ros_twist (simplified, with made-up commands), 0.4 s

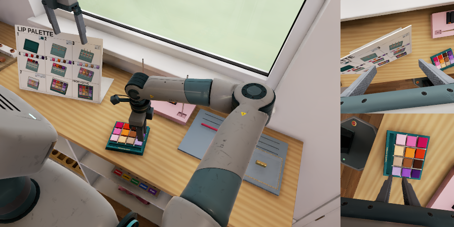R 476 56 73, 0 0 -100, 96 29 0, 28. L 605 458 317, 0 0 -100, 0 -100 0, 128. Base. Camera 42 -243 813, 60 26 -76, 45 -89 6

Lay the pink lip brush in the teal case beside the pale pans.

right_twist: {linear: {x: 0.119, y: -0.186, z: 0.023}, angular: {x: 0.01, y: 0.00, z: -0.20}}
right_gripper: {position: 0.023}
left_twist: {linear: {x: 0.000, y: -0.001, z: 0.000}, angular: {x: 0.00, y: 0.00, z: 0.00}}
left_gripper: {position: 0.128}
cmd_vel: {linear: {x: 0.000, y: 0.000}, angular: {z: 0.000}}
